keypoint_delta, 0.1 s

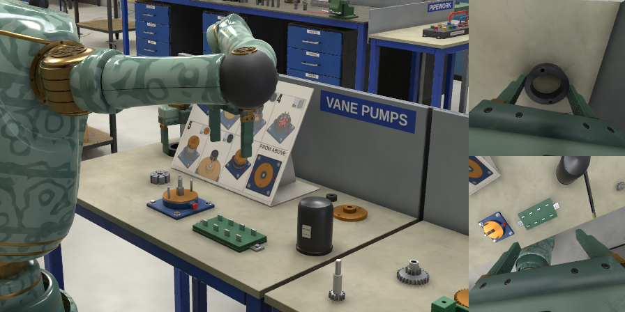R -8 440 1407, 0 100 0, 51 0 -86, 110. L -153 640 2015, 0 100 0, 86 0 51, 81. Base. Camera 659, 0 31 95, 100 0 0

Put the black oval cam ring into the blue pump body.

R500500500 L500490500492499495510499506 B500500500
